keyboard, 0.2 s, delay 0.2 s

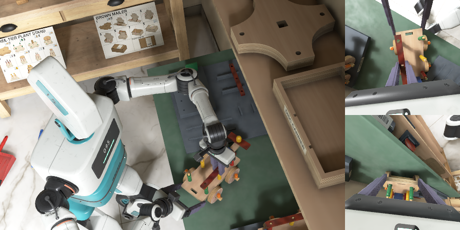R -115 1526 688, 49 69 53, -74 0 67, 110. L 0 1444 751, 0 100 -1, -74 1 68, 19. Base. Camera 1587, -10 81 57, 99 12 0

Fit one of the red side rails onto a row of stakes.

R> x10 L> f1 s1 x10
